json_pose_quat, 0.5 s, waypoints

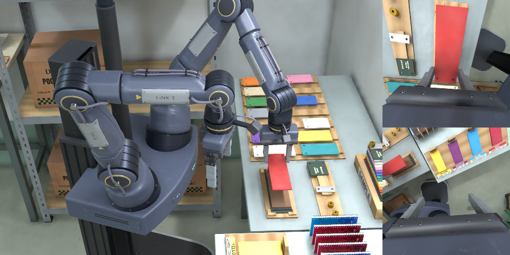R 358 -227 313, 0 0 -100, 0 -100 0, 110. L 439 114 79, 0 0 -100, -94 -34 0, 57. Base. Camera 651 -1148 1170, -29 74 -61, 94 34 -4
{"right": {"position": [0.358, -0.227, 0.313], "rotation": [0.000, 1.000, 0.000, -0.001], "gripper": 0.110}, "left": {"position": [0.439, 0.114, 0.079], "rotation": [0.001, 0.818, -0.575, 0.000], "gripper": 0.057}, "base": [0.000, 0.000, 0.000]}

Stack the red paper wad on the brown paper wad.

{"left": {"position": [0.439, 0.114, 0.032], "gripper": 0.047}}
